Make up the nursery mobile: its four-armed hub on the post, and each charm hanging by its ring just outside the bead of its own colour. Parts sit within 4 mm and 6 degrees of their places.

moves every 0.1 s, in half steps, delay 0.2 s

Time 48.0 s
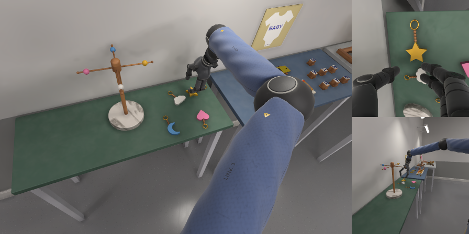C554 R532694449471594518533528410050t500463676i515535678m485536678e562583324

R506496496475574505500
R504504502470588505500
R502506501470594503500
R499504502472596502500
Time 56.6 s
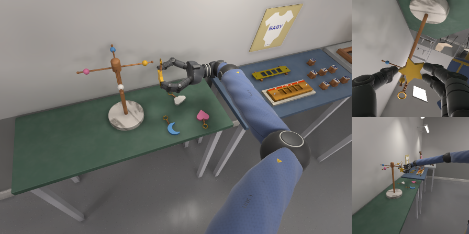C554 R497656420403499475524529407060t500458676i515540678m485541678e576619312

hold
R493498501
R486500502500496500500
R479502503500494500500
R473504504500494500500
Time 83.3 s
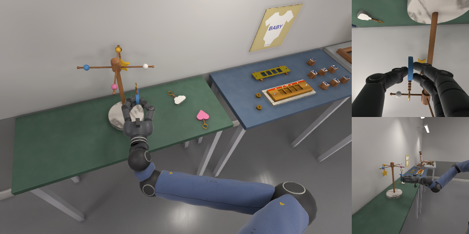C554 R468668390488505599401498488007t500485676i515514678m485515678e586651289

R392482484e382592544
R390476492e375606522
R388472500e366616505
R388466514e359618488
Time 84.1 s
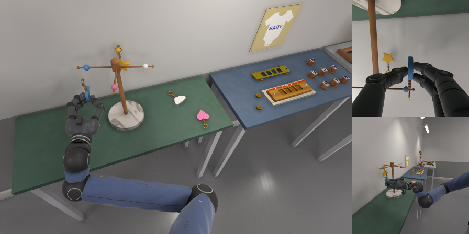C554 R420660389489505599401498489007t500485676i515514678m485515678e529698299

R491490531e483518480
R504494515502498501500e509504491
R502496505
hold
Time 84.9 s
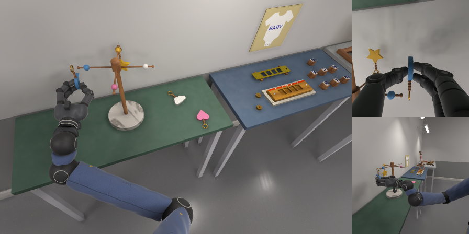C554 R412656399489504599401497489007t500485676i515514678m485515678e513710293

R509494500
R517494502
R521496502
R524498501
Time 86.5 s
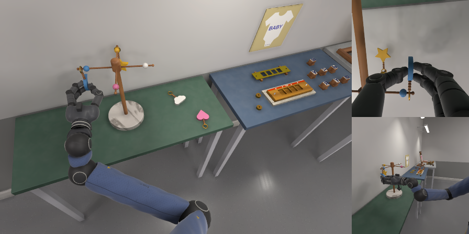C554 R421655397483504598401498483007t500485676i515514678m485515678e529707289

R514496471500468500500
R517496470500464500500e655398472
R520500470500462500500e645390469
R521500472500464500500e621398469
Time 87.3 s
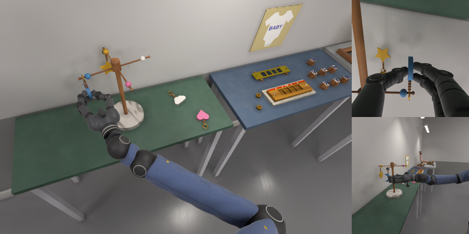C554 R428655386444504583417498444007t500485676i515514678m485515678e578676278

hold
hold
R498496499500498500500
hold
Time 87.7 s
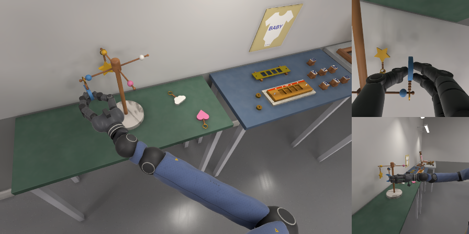C554 R429655385439504579421498439007t500485676i515514678m485515678e584670276

hold
hold
R495502502500502500500
R496504504
R496508504
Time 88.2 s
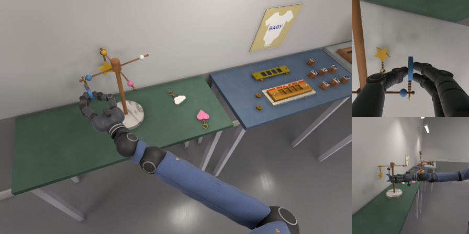C554 R429655385438504578422498438007t500485676i515514678m485515678e584669276

R497510501
R496508498
R496504498
R496502498
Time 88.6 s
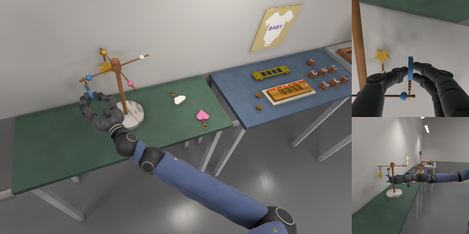C554 R429657386439504579421498439007t500485676i515514678m485515678e583671276

hold
hold
R498500499
hold
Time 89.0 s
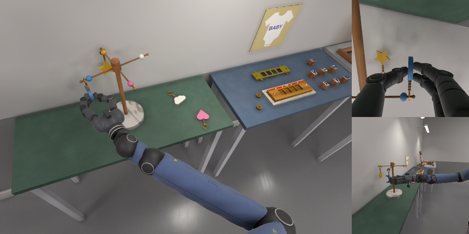C554 R429658386439504579421498439007t500485676i515514678m485515678e583672276

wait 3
Rt500505498i500495498m500496499
Rt500499500i500499500m500499500
Rt500499500i500502500m500501500
Rt500498500i500503500m500503500
Rt500497500i500504500m500504500
Rt500492500i500508500m500508500
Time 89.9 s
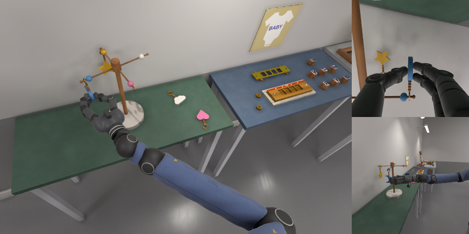C554 R429658386439504579421498439010t500483677i515515678m485516678e583672275

Rt500485500i500515500m500515500
Rt500478500i500521500m500522500
Rt500475500i500524500m500525500
Rt500481500i500519500
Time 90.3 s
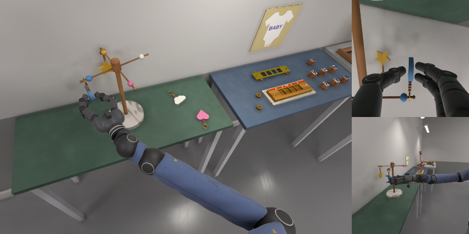C554 R429658386439504579421498439027t500475677i515524678m485524678e583672275

hold
hold
Rm500502500
hold
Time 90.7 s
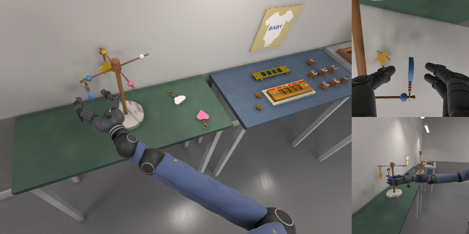C554 R429658386439504579421498439075t500450677i515547679m485548678e583672275

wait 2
R500498496
R503498490
R511498479
R521496468
R538500463496496500500e548466457
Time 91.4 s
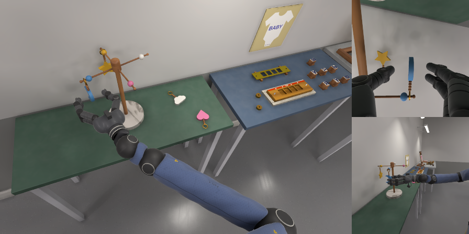C554 R429658385439504579421498439078t500449677i515549678m485549678e584672275

R559508462487490500500e572430446
R573518478475482501500e583398445
R583530504462474499500
R587538528455470496500
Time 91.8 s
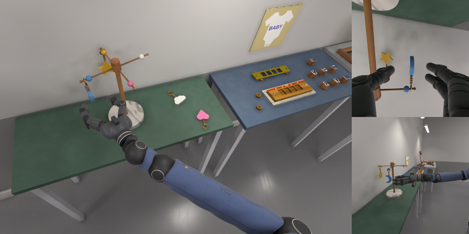C554 R438659378436507577423495437078t500449677i515549678m485549678e593665266

R586542543452468494500
R580542551452470489500
R576540558452472485500
R572538563453474479500
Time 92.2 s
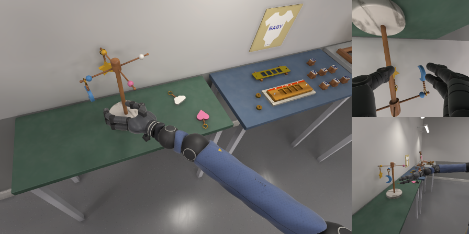C554 R456668381423528557437475427078t500449677i515549678m485550678e605643261

R570536566457478470500e466420604
R571532569462482463500
R572526571468484457500
R572522576475488452500
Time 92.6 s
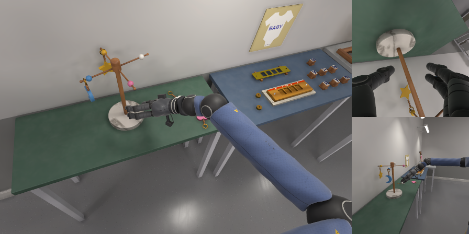C554 R472679393420553529446458427078t500449677i515549678m485550678e601629277

R571518582481492448500
R570514584484494447500
R569512586489494445500e391400615
R573512583493496443500
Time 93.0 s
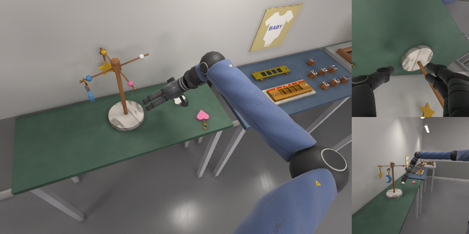C554 R489686409439579509440462429078t500449677i515549678m485550678e588611301

R576512580495496442500
R573514568497496447500e378436582
R570518553497498452500e387430564
R556518535500500460500e410446547
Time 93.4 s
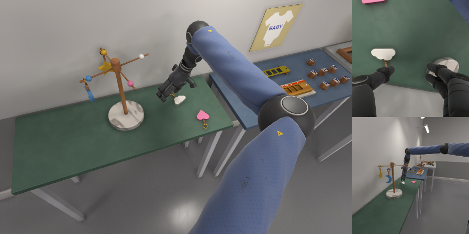C554 R507691427472596501432481429078t500449677i515549678m485550678e565593323

R536516518502500474500e446482527
R520512505503500486500
hold
hold
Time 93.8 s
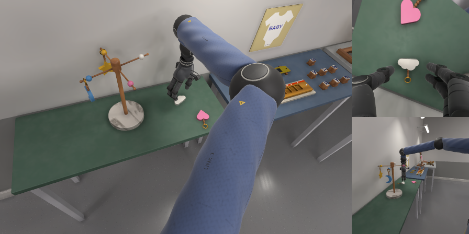C554 R520695435497600499430497428078t500449677i515549678m485550678e549582332

R496498500
hold
hold
R499496497
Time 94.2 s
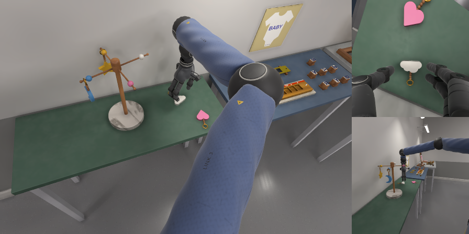C554 R521697436500600500430500428078t500449677i515549678m485550678e548582332

hold
hold
R499496497
hold
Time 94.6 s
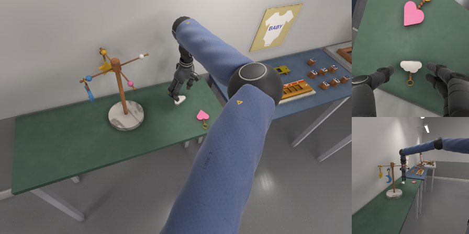C554 R521697435500600500430500428078t500449677i515549678m485550678e548582332

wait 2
R496508500
R496524500500498500500
R496540500
R497548501
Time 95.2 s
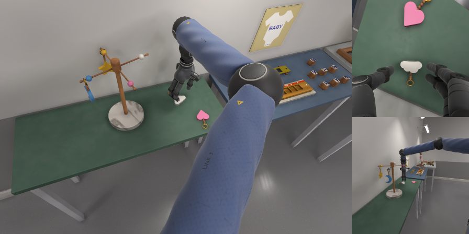C554 R521697436500600500430500428078t500449677i515549678m485550678e548583332

R498544499
R496534498
R496522498
R499510497
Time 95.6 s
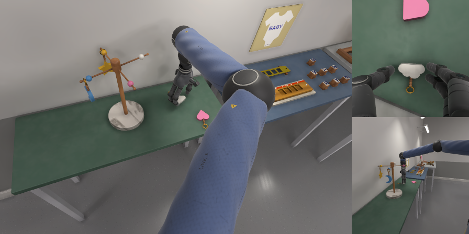C554 R521707436500600500431500428078t500449677i515549678m485550678e547589334

R499504497
hold
Ri500501500
hold
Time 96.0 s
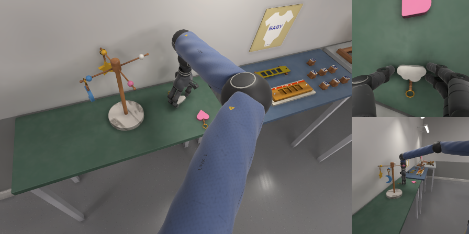C554 R521710436499600500431499428078t500449677i515549678m485550678e546591334

R497504496501500498500
hold
Rt500504500i500496500m500496500
R496506498t500512500i500488500m500488500
R495506497t500504499i500497500m500497500
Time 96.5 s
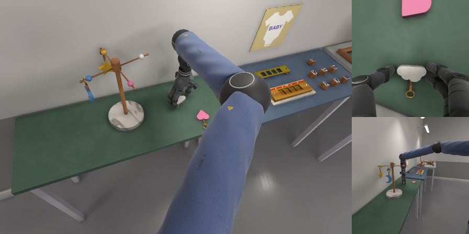C554 R521710436499600499431499428078t500449677i515550678m485550678e546591334

Rt500509498i500493499m500493499
Rt500512498i500490499m500490499
hold
Rt500511499i500489499m500489499
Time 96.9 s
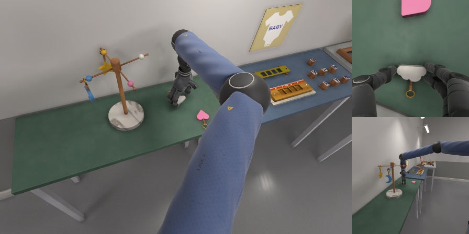C554 R520711436499600499431499428066t500456676i515544677m485545677e546592335

Ri500489499m500489499
hold
Rt500511498m500489499
R496496498
R496484496502500501500
R487452480507500508500
R480424463514502516500e590462444
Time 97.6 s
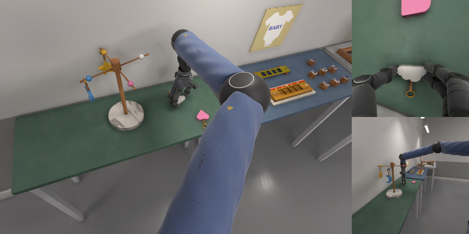C554 R520710436499600500431499428063t500457676i515542678m485543678e546591335

R477426448518502522500e612464424
R471446441520502528500e616490415
R467460441521502530500
R464466442521502533500
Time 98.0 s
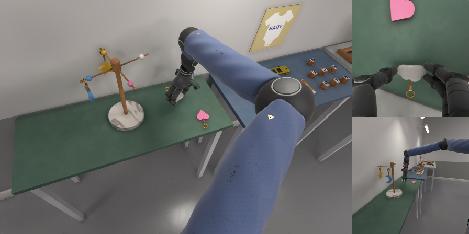C554 R516697428488599511430499429063t500457676i515542678m485543678e563584323

R466466438523502534500
R466464434525502535500
R461462429528504538500
R459460426530504539500e592562374
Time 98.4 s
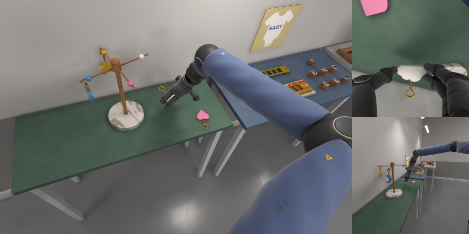C554 R508690416467590528429495429063t500457676i515542678m485543678e587589302

R458458423533504541500e581562368
R457454420537504543500
R461452418538506541500
R461448418538506539500
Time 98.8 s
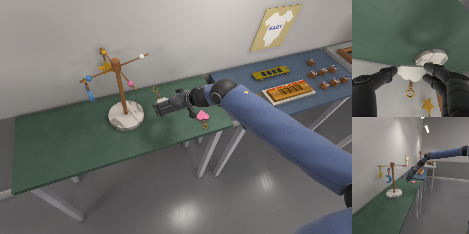C554 R498681401446569548428492431063t500457676i515542678m485543678e605600275

R460448415540508536500
R460446415541510534500e525554396
R458446414543510530500e516550414
R455450420543510526500e509552437
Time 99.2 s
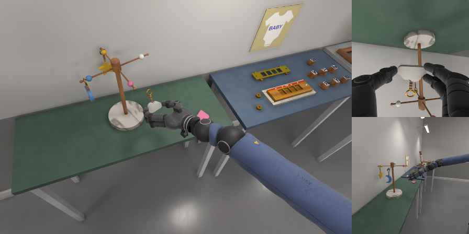C554 R489669383436538567426493433063t500457676i515542678m485543678e615613249

R453456432538512521500e497556470
R457466456530510517500
R466480483519506512500
R476490499511504505500
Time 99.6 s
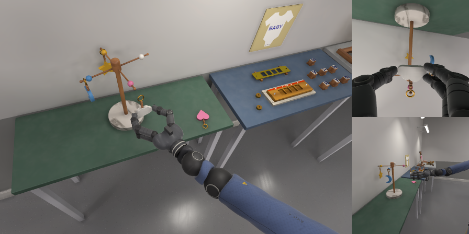C554 R480658368438507578421498438063t500457676i515542678m485543678e617623237

R486494502
R491496500504500502500
hold
hold
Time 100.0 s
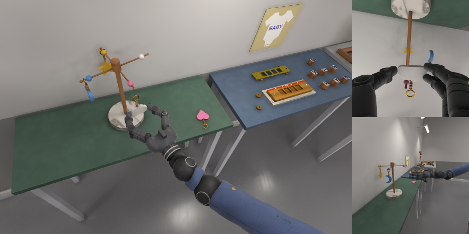C554 R477656368440500580420499440063t500457676i515542678m485543678e616629239

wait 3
R496498498
R496498500
hold
hold
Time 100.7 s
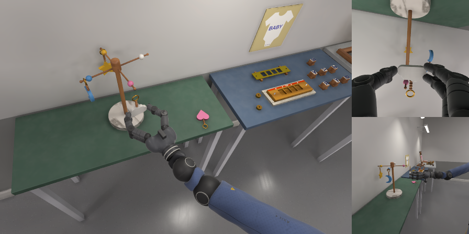C554 R476656368440499580420499440063t500457676i515542678m485543678e615630240

hold
R498496504
R499494511
R500490518
R499490524502500501500
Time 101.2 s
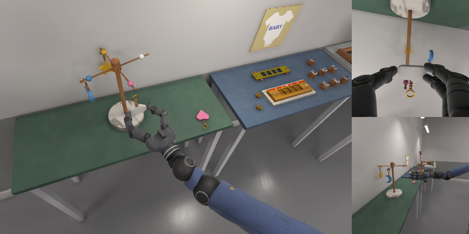C554 R476656369440499580420499440063t500457676i515542678m485543678e615630241

R496492527
R489494526
R484494523
R483496521
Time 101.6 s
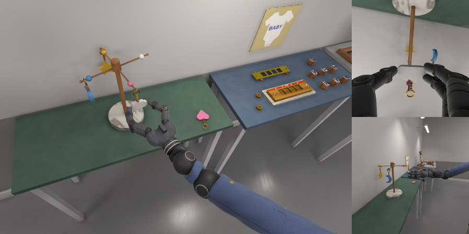C554 R476655374440498580420499440063t500457676i515542678m485543678e614630244

R485496517
R487498512
R493504505e498498508
R497508501
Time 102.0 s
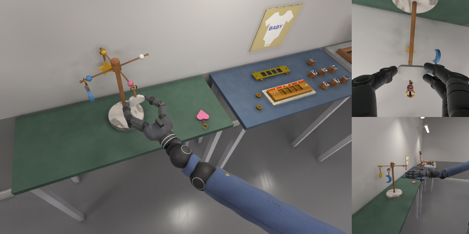C554 R473655379440498580420499440063t500457676i515542678m485543678e612632249

R498508499
R496512498
hold
hold
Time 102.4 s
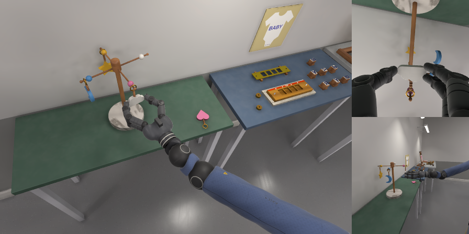C554 R473656380440498580420499440063t500457676i515542678m485543678e612632251

hold
hold
Rt500506499i500495499m500495499
Rt500501500i500499500m500499500
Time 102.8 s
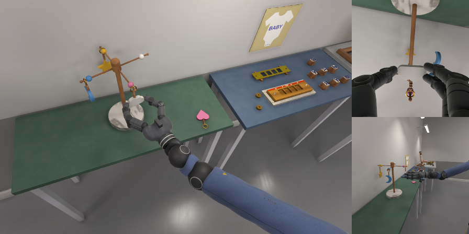C554 R473657380440498580420499440063t500457676i515542678m485543678e612633251

Rt500499500i500502500m500502500
Rt500498500i500503500m500503500
Rt500497500i500504500m500504500
Rt500493500i500507500m500507500
hold
Rm500503500
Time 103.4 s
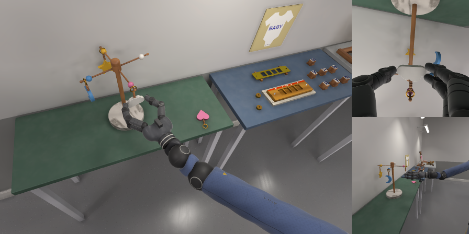C554 R473657380440498580420499440070t500453676i515546678m485547678e612633251

hold
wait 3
R500498496499500497500
R504496491499498493500
R507492490496496485500
